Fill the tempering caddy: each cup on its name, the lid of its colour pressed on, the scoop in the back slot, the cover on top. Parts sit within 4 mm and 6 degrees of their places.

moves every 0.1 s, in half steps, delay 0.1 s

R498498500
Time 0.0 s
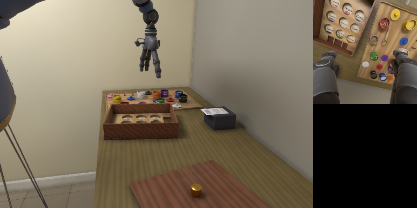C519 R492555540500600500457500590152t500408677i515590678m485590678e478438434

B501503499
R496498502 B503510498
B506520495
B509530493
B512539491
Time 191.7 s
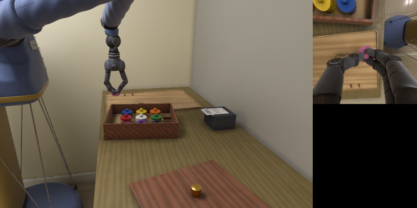C519 R445584548500600501400500495004t500486675i515512677m485513677e476458453

R531494398e466514373
R531494396e458514373
R531494398e452516375
R531494396e446520378
R529496396e442526384
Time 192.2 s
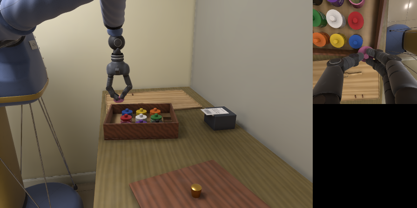C519 R454583519500600501400500495004t500486675i515512677m485513677e465461417

R529496398e437528388
R531498400e433530393
R528504406e436534408
R524510417e445538424
R518516439e460530445
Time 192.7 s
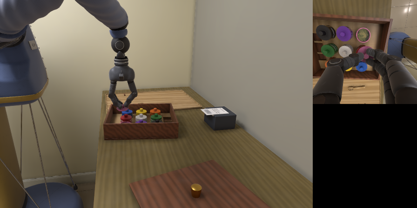C519 R462584490500600501400500494004t500486675i515512677m485513677e448469387

R511520461
R505514482
R500508496
R498502502
hold
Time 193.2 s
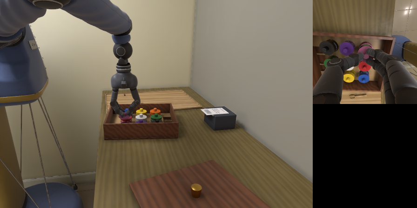C519 R466588480500600501400500495004t500486675i515512677m485513677e442474379

hold
hold
hold
R498514500
R498530500
R498536502
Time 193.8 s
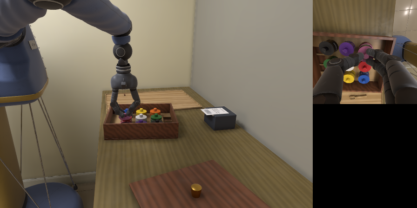C519 R466589480500600500400500495004t500486675i515512677m485513677e442475379

R498534502
R498530502
R496526502
R496530502e502510500
R498538502e504514500
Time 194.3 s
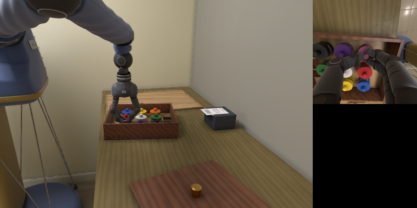C519 R466597480500600500400500495004t500486675i515512677m485513677e444479380

R498538500
R498536500
R498522500
R498508500
R498504502
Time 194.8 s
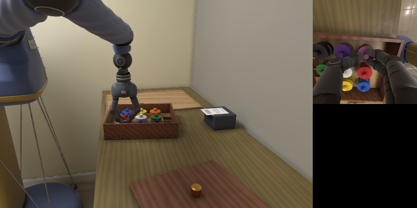C519 R466597480501600500400501495004t500486674i515512676m485513676e444478380

hold
R496506502
hold
hold
Rt500501500i500500499m500501500
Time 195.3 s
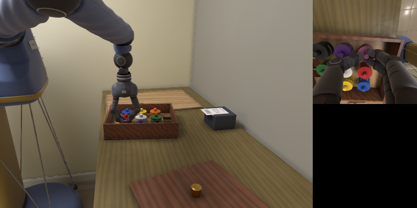C519 R466597480500600500400500495004t500486675i515512677m485513677e444478380

R496504502t500492501i500508501m500507501
Rt500487501i500513501m500512501
R496500502t500486502i500513502m500513502
R496488502t500486503i500513502m500513502
R498472502i500511502m500511502
R498454502t500499501i500504501m500503501
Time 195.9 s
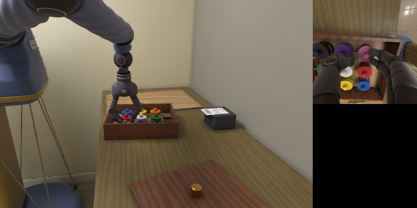C519 R466596480500600500400500495031t500472677i515526678m485526678e444478380

R496448502t500502500i500499500m500499500e485480489
R496466502i500497500
hold
Rm500499500
Rm500499500
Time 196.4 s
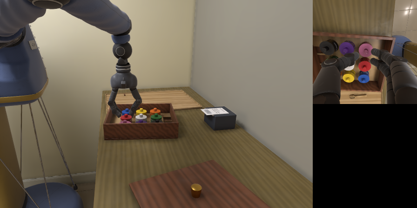C519 R466588480500600500400500495031t500473677i515526678m485527678e441474379

R498496502t500496500i500503500m500503500
R497484510t500488500i500512500m500512500
R496474524t500480500i500520500m500520500
R498474556500498500500t500475500i500525500m500525500
R500480588500494500500t500474499i500527499m500527499e555466574
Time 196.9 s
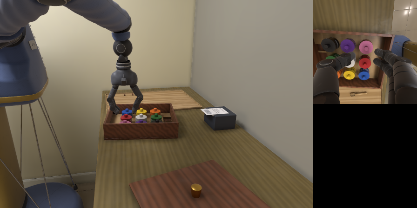C519 R466585483500600500400500495060t500458677i515540679m485540679e443472381

R501492604500492500500t500473499i500528499m500527499e566470595
R501502610500490500500t500477500i500527500m500526500e566478597
R499510608500488500500t500484500i500519500m500519500e563488600
R499510606502488500500t500488500e556492600
R499510606502488500500
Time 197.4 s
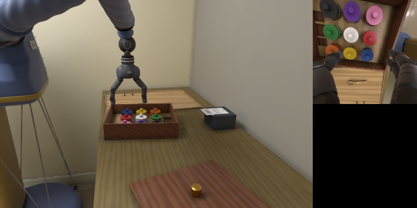C519 R466585509500600499401500487130t500424677i515577679m485576679e461464409

R499512608502488498500
R499512608502488498500t500501500
R501512606502488500500t500501500e535504603
R501514606502488500500e529504602
R499516604502488498500e525510600
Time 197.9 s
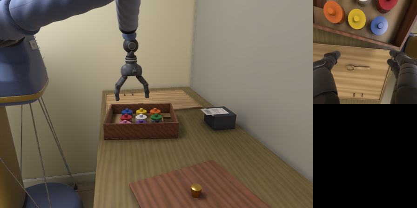C519 R467589542500600500403500474138t500419677i515579679m485580678e475463440

R498520594502490498500e522518590
R499522582502492500500e517520579
R498526560502494500500e512524557
R497526540502496498500
R499518518
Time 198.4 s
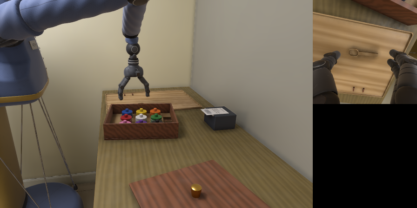C519 R467596564500600500406500466138t500418677i515579679m485580678e480466465

R498510506
R498502502500500500500
hold
hold
hold
R496498500
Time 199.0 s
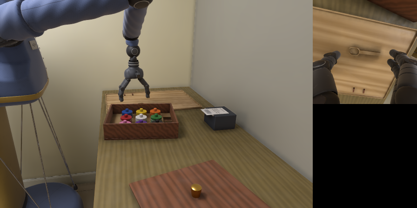C519 R468598566500600500406500466138t500418677i515579679m485580678e481468468

hold
hold
hold
R498510500500498500500t500508500i500493500m500492500
R498526500500496500500t500512500i500489500m500489500
R498538500500494500500i500489500m500489500
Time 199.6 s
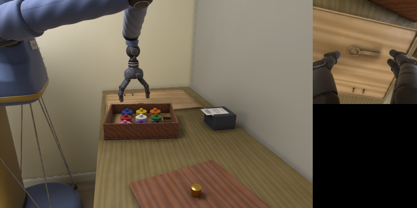C519 R468599565500600500406500465135t500420677i515578679m485578678e481469468

R498542500500494500500t500507500i500496500m500496500
R498536500i500496500m500496500
R496524502t500495500i500499500m500498500
R496510502t500498500i500496500m500495500
Rt500501501
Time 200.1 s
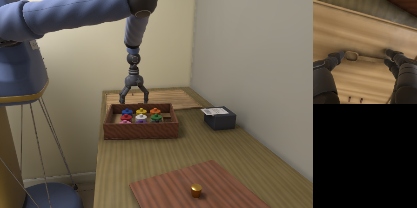C519 R468609565499600500407499462116t500429677i515568678m485569678e483476469

Rt500507501i500493501m500491501
Rt500509501i500492501
Rt500509501i500491501m500491501
hold
R498496502t500509500
R498486502
R498474502i500495500m500490501e496480494
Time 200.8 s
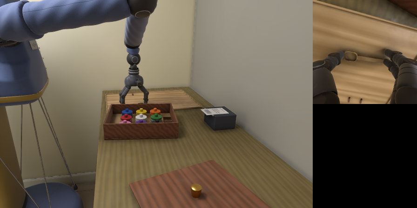C519 R467609565499600500407499462112t500429677i515562679m485567678e483476469

R498464500t500501500i500502499m500494500
R498468502i500504499
R496482502t500500501
R498490502i500503500m500495500
Rt500502500m500496500
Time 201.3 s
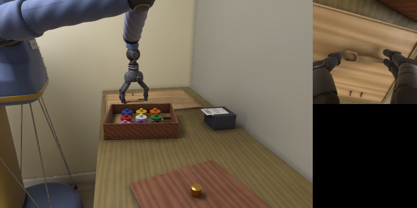C519 R467602565500600500407500462113t500428676i515561678m485566678e482471468

Rm500497500
R498498500
Ri500493500
hold
Ri500493500
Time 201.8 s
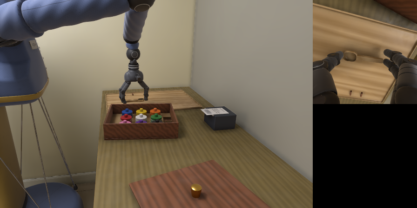C519 R468602565500600500407500462114t500427676i515562678m485566678e482471468

Ri500493500
Ri500494500
Ri500495501
Ri500495501
Ri500495501
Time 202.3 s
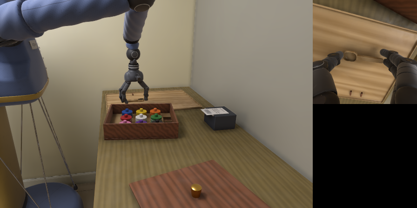C519 R468602565500600500407500462109t500428676i515552678m485566678e482471468

hold
hold
hold
R500482500
R502464496
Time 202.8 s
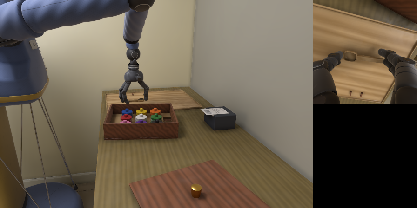C519 R468602565500600500407500462106t500428676i515546679m485566678e482471468

R509454485500506498500
R514452473500514500500
R520458465500526500500
R526468464500534500500e489488453
R527478462498536500500
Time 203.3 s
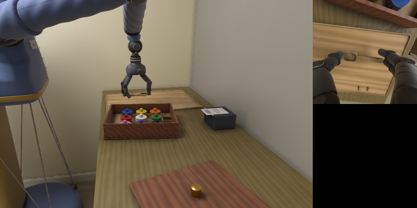C519 R472591558500600501403501476106t500428676i515546679m485566678e479465459

R527482460498536500500
R527484458500536500500
R529488458500536500500
R529492456498536500500
R529494456498536500500e491504457
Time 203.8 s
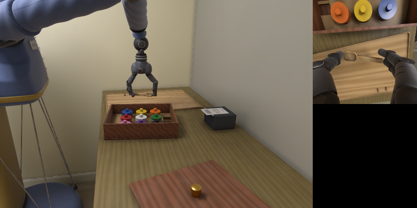C519 R480587548500600501400500508106t500428676i515546679m485566678e477465445

R529496458500538500500e489504455
R527494458500538498500
R527494456498536498500e489502461
R529494456498536500500e484478471
R529496458500536500500e484482471
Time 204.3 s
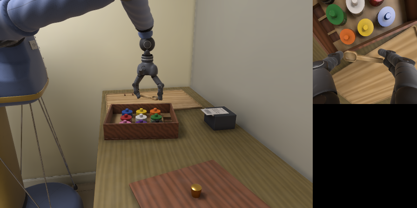C519 R489586534500600500411500545106t500428676i515546679m485566678e473465434

R529494458500536500500e486500463
R529494456498536498500e489510461
R529494456498536498500e488512463
R529494458500536500500e488512463
R529494458500536500500e488512465
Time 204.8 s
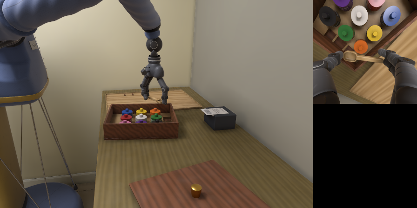C519 R498585521500600500432500574106t500428676i515546679m485566678e469464424

R529496456498536498500e488512465
R529498456498538498500e490516469
R527500458500538500500e490514471
R527502458500536500500
R527504458498534498500
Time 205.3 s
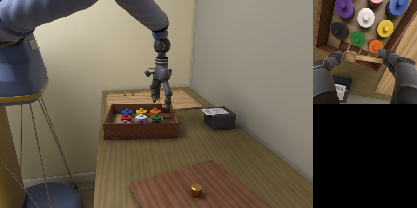C519 R506586509500600500463500593106t500428676i515546679m485566678e466466415

R524508464498532498500
R520512473500524500500
R511516481500514500500
R505514490
R500506498500502498500
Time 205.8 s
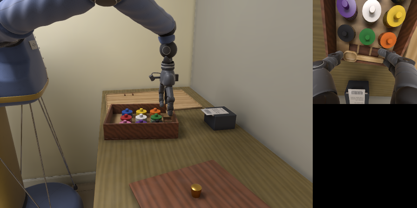C519 R512590500500600500484500599106t500428676i515546679m485566678e464470409

R498500502
hold
hold
Ri500493499
hold
Ri500493499
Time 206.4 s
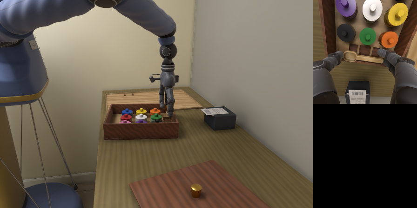C519 R512590500501600500485500599105t500427676i515543679m485566678e464471409

Ri500495500
Ri500495500
Ri500495500
Ri500495500
hold
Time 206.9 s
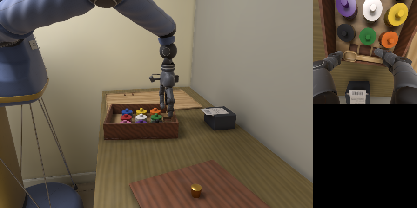C519 R512590500501600500485500599101t500427676i515535678m485566678e464471409

hold
hold
R498506502
R496516504
R496524504e507514509
R498532504e507514509
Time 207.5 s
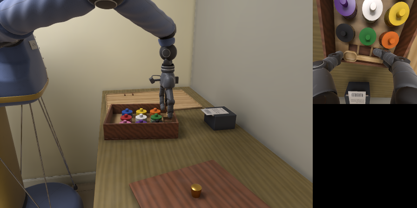C519 R512592500501600500485500599099t500427676i515532678m485566678e464472409

R498536504500500500500
R496534502
R496526500
R496522500
R498516502
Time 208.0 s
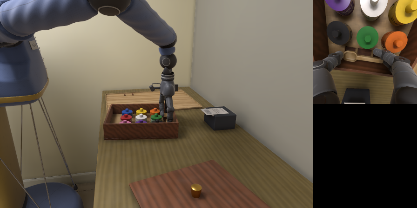C519 R512602501500600500485500599099t500427676i515532678m485566678e466476411

R498510502
R498504502
hold
hold
R496500500
